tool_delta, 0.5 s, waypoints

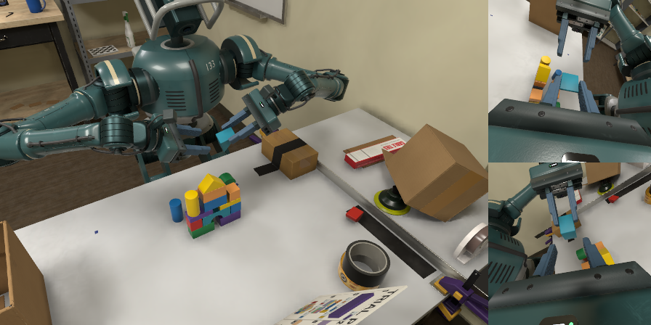R -109 472 672, 72 46 52, 42 30 -85, 50. L -35 474 710, -83 51 -24, -43 -30 85, 33. Base. Camera 744, 0 63 78, 100 0 0

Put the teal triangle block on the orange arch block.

R499500564500505499500 L500500500500500500467 B500500500
